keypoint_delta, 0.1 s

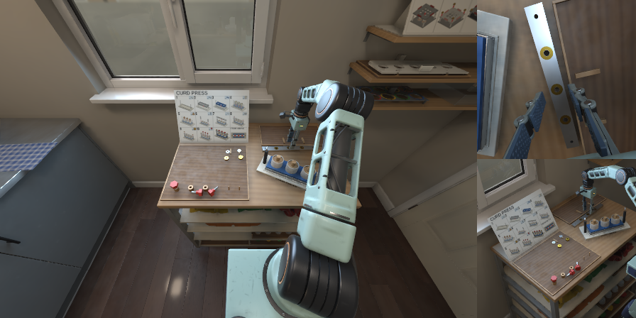R 298 620 662, 0 100 0, -3 0 100, 46. Base. Camera 1561, 0 76 65, 100 0 0

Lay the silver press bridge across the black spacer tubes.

R500505500500500506500500494 B500500500
